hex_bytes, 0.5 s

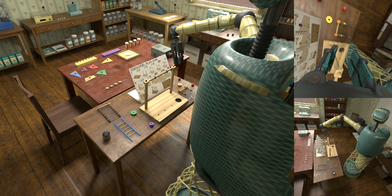R 257 677 1344, 20 92 -33, 63 -38 -68, 41. Base. Camera 977, 0 62 79, 100 0 0

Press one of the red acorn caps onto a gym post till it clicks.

C8E7CEBF79E78A8829A1B800800800
